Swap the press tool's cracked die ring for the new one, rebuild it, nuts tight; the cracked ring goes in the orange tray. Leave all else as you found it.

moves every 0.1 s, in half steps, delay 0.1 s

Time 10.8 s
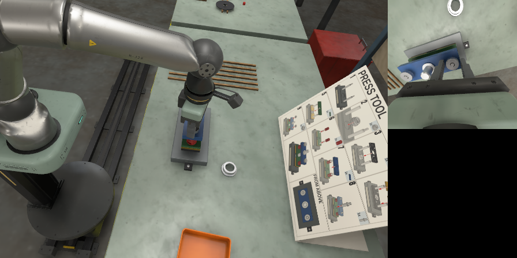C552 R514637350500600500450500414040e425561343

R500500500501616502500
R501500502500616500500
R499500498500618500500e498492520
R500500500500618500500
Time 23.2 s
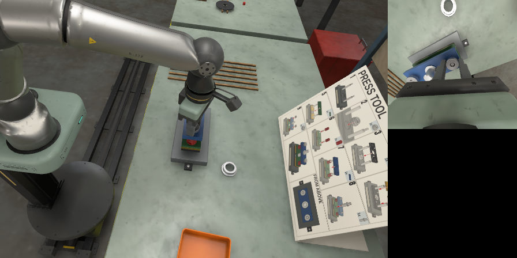C552 R514636350500600500466500406031e426561343

R498500501500382500500e500514465
R500502500500382500500
R499502498500382500500
R499502498500382500500
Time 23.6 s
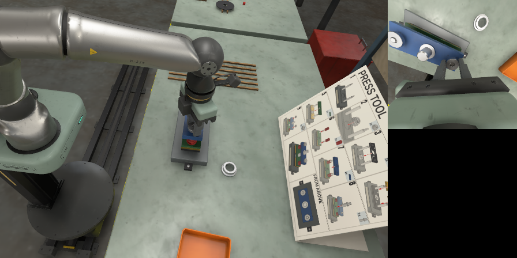C552 R514636350500600500553500415031e426564336

R499502498500384500500e505524460
R500502500500384500500
R500502500500382500500
R499502498500382500500e509530460
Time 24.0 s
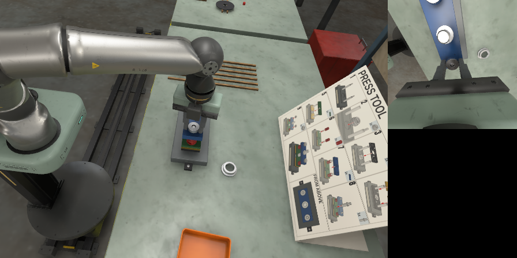C552 R514636350500600500599500488031e427569328

R499502498500382500500
R500502500500382500500
R500502500500382500500e513538462
R500502500500390500500
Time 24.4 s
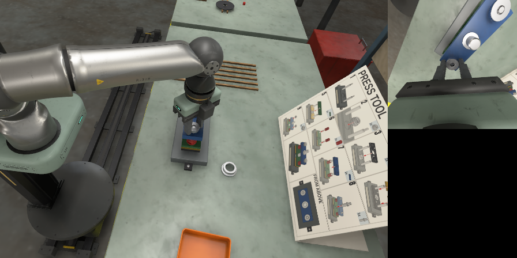C552 R514636350500600500571500570031e429575320

R500502500500432500500
hold
hold
hold
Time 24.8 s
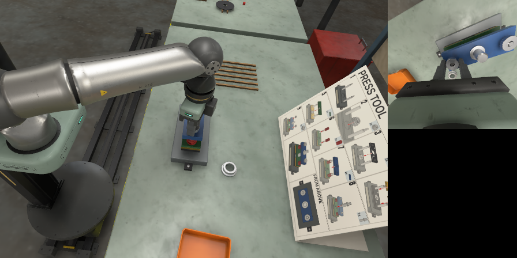C552 R514636350500600500537500593031e431580316

R500502500500550500510
R500502500500600500509e490472527
R500500500500618500500
R500498500500618500500
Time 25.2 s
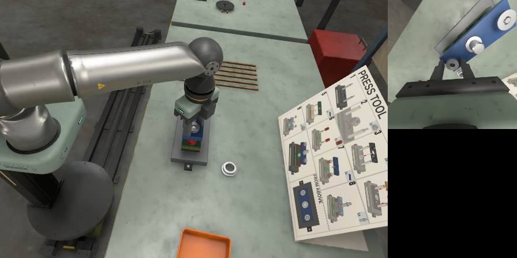C552 R514636350500600500576500566040e429577318

R500498500500618500500
R500500500500618500500e492472535
R500498500500616500500
R500500500500618500500
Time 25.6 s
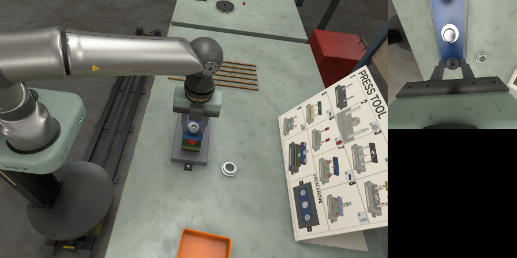C552 R514636350500600500598500482040e427570327

R500500500500618500500
R500500500500616500500e497482530
R500498500500616500500
R500500500500618500500
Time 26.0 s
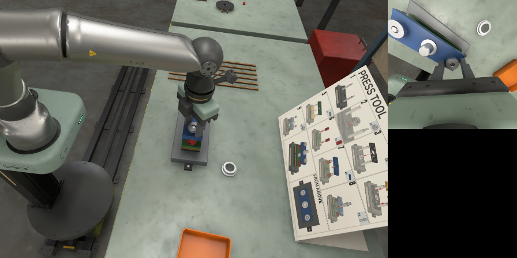C552 R514636350500600500547500412040e426564335

R501500502500618500500
R500500500500618500500e499490526
R500500500500618500500
R500500500500618500500
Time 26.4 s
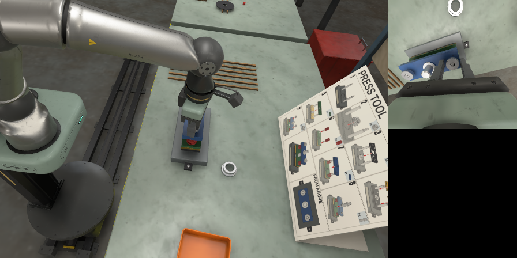C552 R514636350500600500460500409040e426561342

R500500500500616500500
R499498498500618500500
R500500500500618500500e499494519
R501500502500618500500
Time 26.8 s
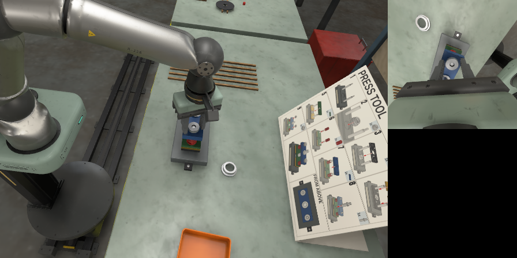C552 R514636350500600500401500485040e426559349

R500500500500618500500
R500498500500618500500
R500500500500616500500
R500500500500600500460e500498512
